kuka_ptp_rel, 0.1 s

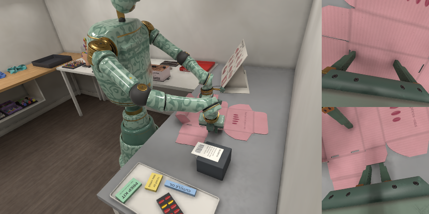R joints 68 27 -78 54 115 -77 -49, 574 -178 43, 0 40 -92, 100 -1 -1, 23. L joints 57 6 -69 65 76 -99 83, 516 34 15, 8 0 -100, -2 -100 0, 109. Torso joints 346. Base. Camera 690 -937 671, -39 76 -52, 92 38 -13

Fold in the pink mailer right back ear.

R: PTP_REL {A1 0.94, A2 -1.20, A3 -1.36, A4 0.31, A5 0.40, A6 0.76, A7 1.31}
L: PTP_REL {A1 0.01, A2 -0.06, A3 -0.02, A4 -0.05, A5 -0.01, A6 -0.01, A7 0.03}
L: GRIP(110.0)
